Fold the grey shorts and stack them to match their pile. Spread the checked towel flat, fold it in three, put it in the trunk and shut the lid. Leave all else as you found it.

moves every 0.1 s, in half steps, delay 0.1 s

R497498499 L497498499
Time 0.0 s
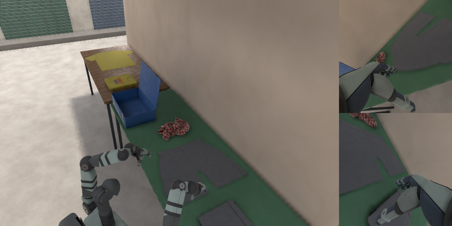C537 R546786431500600501567499574081t513490603i518589604m503590605r489590602e502764361 L465788493501600500432501426081t513510603i518411604m503411605r489410602e386758461

E490499
E465498
L499500498 E432496
E402495
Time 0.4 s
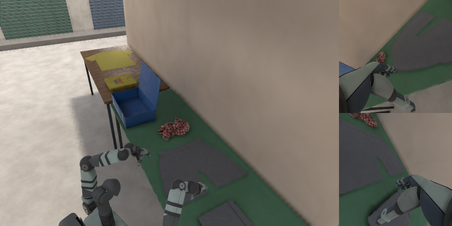C537 R546786431500600501567500574081t513490603i518589604m503590605r489590602e502764361 L465788493500600500432501426081t513510603i518411604m503411605r489410602e386758461

E385494
E387494
E407495
E441497
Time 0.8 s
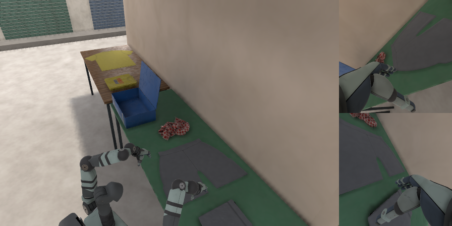C537 R546786431500600501567500574081t513490603i518589604m503590605r489590602e501764361 L465788493500600500432501426081t513510603i518411604m503411605r489410602e386758461

hold
hold
hold
hold
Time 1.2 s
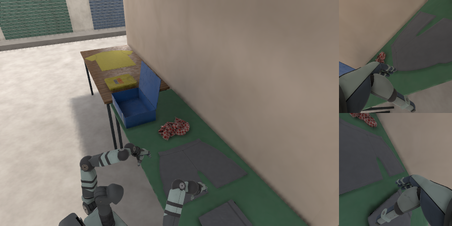C537 R546786431500600501567500574081t513490603i518589604m503590605r489590602e501764361 L465788493500600500432501426081t513510603i518411604m503411605r489410602e386758461

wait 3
R498500499 L498500499
Re506498495 Le498496508
Re509494490 Le497490512
Re512490489 Le494486513
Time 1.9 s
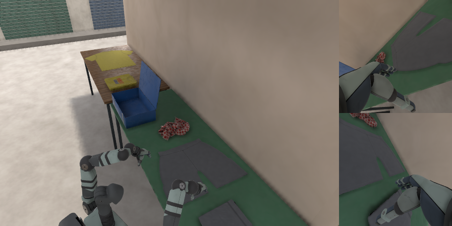C537 R546786431500600501567500574081t513490603i518589604m503590605r489590602e502764360 L465788493500600500432501426081t513510603i518411604m503411605r489410602e385757462

R498500499e514490487 Le492484514
Re517488486 Le491482516
Re518484482 L498502499e491478518
R499500498e520482483 Le492476521
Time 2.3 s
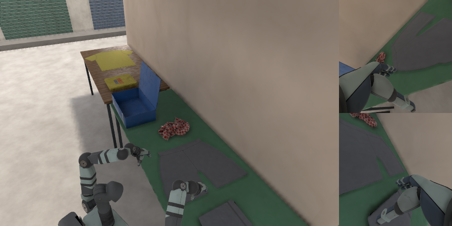C537 R546786431500600501567500574081t513490603i518589604m503590605r489590602e505761357 L465788493500600500432501426081t513510603i518411604m503411605r489410602e383753465

Re520480483 Le492472521
Re521478483 Le492470521
Re521478483 L497500497e493468523
Re521478485 Le495468524
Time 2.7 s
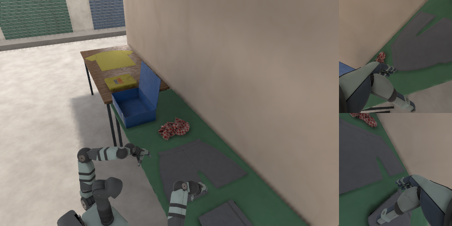C537 R546786430500600501567500574081t513490603i518589604m503590605r489590602e508757354 L465788494500600501433501426081t513510603i518411604m503411605r489410602e382748468

Re520476487 Le496468522
Re518476489 Le498468520
Re518476489 Le499468518
Re517478490 Le501468519
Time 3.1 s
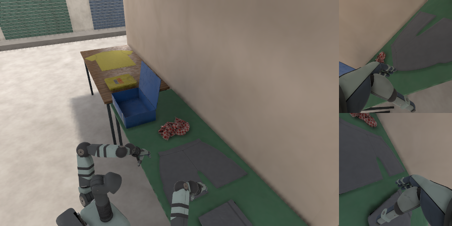C537 R546787430500600501567500574081t513490603i518589604m503590605r489590602e513751350 L465788493500600501432501426081t513510603i518411604m503411605r489410602e381740473

Re517476492 Le501468517
Re515476492 Le503468518
Re514476494 Le503468518
Re516476494 Le504468516
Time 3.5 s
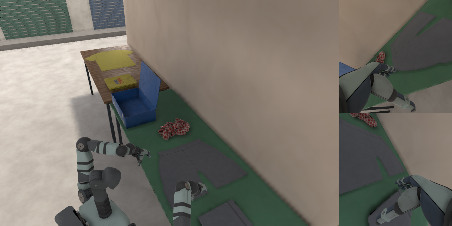C537 R546787431500600501567500574081t513490603i518589604m503590605r489590602e517746348 L465788493501600501432501426081t513510603i518411604m503411605r489410602e381733477

Re516476496 L496498499e506468516
Re514478496 Le508470515
R496498499e511480497 Le507474512
Re509484498 Le505480510
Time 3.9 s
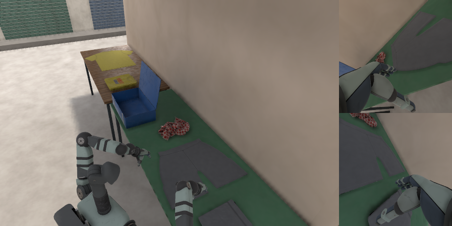C537 R546787431500600501567500574081t513490603i518589604m503590605r489590602e519742347 L465788493500600501432501426081t513510603i518411604m503411605r489410602e382728479

Re506488500 Le506486508
R498496499e504490501 Le505488506
Re504492501
hold
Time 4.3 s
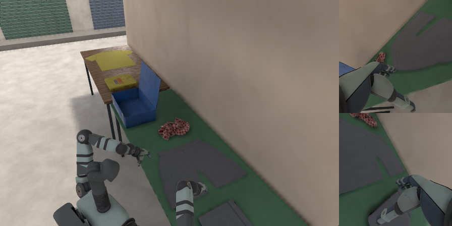C537 R546786431500600501567500574081t513490603i518589604m503590605r489590602e520739346 L465788494501600501433501426081t513510603i518411604m503411605r489410602e382724481

R498498499
hold
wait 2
B502501500
B508505499
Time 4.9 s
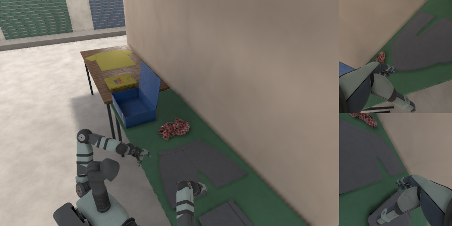C537 R546786431500600501567500574081t513490603i518589604m503590605r489590602e521739346 L465788494500600501432501426081t513510603i518411604m503411605r489410602e383723481

L498498499 B518511497
B529518494
B538523492
B546528491
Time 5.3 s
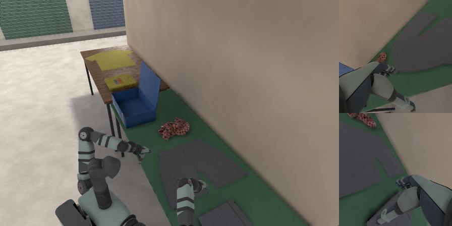C537 R548786438500600501568499573081t513490603i518589604m503590605r489590602e522739358 L468788502501600501432501427081t513510603i518411604m503411605r489410602e386724494

B552531491
B555534490
B556534490
B555533490
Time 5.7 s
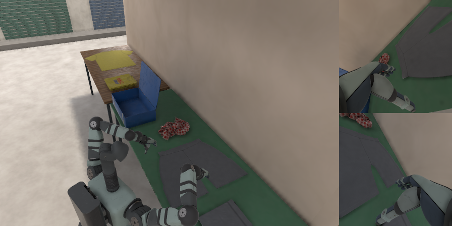C537 R555786461500600501570500571081t513490603i518589604m503590605r489590602e527739381 L477788527500600500430501429081t513510603i518411604m503411605r489410602e395723521

B551531491
B546528491
B539523492
B529518494
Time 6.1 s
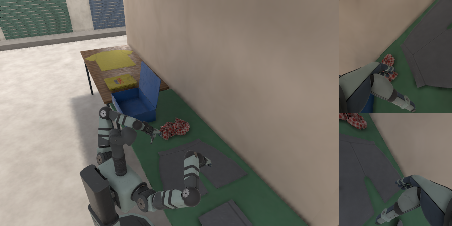C537 R561786479500600501572500570081t513490603i518589604m503590605r489590602e530739397 L484788547501600500428501431081t513510603i518411604m503411605r489410602e401723539

B518512497
B509505499
hold
hold
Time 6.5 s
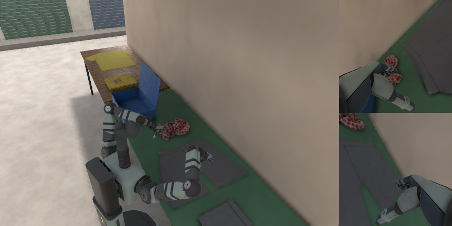C537 R563786488500600501572500569081t513490603i518589604m503590605r489590602e532739405 L488788557501600500427501432081t513510603i518411604m503411605r489410602e405723550

hold
hold
hold
hold
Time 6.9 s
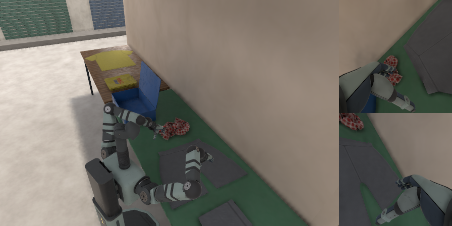C537 R564786487500600501572500569081t513490603i518589604m503590605r489590602e532739406 L488788556501600500427501432081t513510603i518411604m503411605r489410602e405723550

hold
hold
E506502
E525510
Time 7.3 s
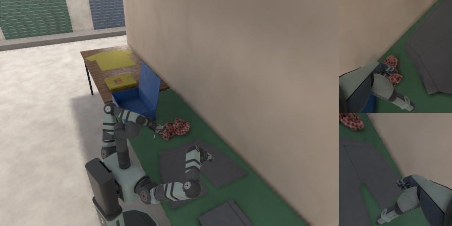C537 R564786487500600501572500569081t513490603i518589604m503590605r489590602e532739405 L488788556501600501427501432081t513510603i518411604m503411605r489410602e405723550

E548519
E559524
E548519
hold
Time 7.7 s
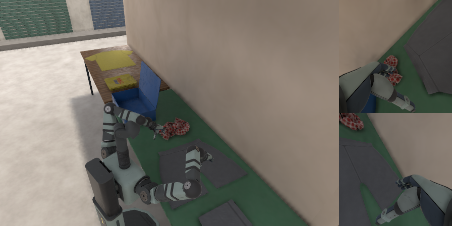C537 R564786488500600501572500569081t513490603i518589604m503590605r489590602e532739406 L488788556501600500427501432081t513510603i518411604m503411605r489410602e405723550

hold
hold
hold
hold
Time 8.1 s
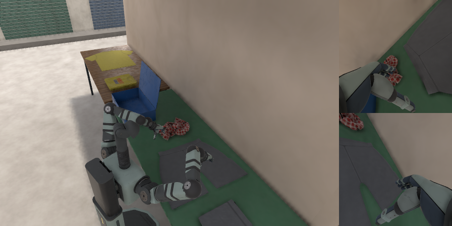C537 R564786488500600501572500569081t513490603i518589604m503590605r489590602e532739406 L488788556501600500427501432081t513510603i518411604m503411605r489410602e405723550

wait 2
B505499500
B515496499
B524494499
B525494499
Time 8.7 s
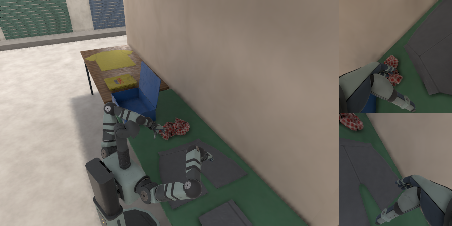C537 R565786488500600501572499569081t513490603i518589604m503590605r489590602e535739407 L489787557501600501427501432081t513510603i518411604m503411605r489410602e407723551

B516497500
hold
L484492492
hold
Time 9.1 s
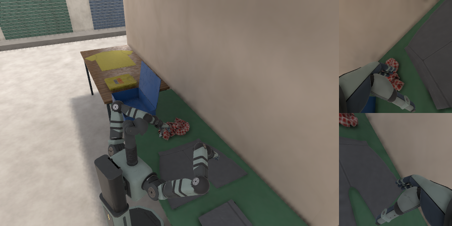C537 R574787493499600500573501569081t513490603i518589604m503590605r489590602e541739410 L498789562500600500427500432081t513510603i518411604m503411605r489410602e414723555

hold
hold
hold
hold
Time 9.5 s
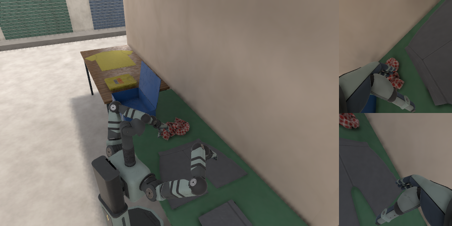C537 R572787492499600501573500569081t513490603i518589604m503590605r489590602e541739410 L497788561500600500427501432081t513510603i518411604m503411605r489410602e414723555

hold
hold
hold
R514504503500502500500t500501500i500499500r500499500 L516504508500502500500t500499500i500501500m500501500r500501500
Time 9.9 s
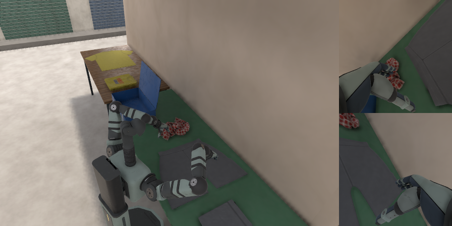C537 R572786492500600501573500569081t513490603i518589604m503590605r489590602e541739410 L496788561501600501427501432081t513510603i518411604m503411605r489410602e413723555

R530510506500506500500m500498500r500498500 L534510512500506500500m500502500r500502500
R547518508500508500500t500503501i500498501r500498500 L551516518500508500500t500497501i500502501r500503500
R557522510500510500500t500503501i500497501 L565520523500510500500t500497501i500503501r500501500
R565528512500512500500t500503501m500496500r500497500 L574524527500510500500t500496501r500503500
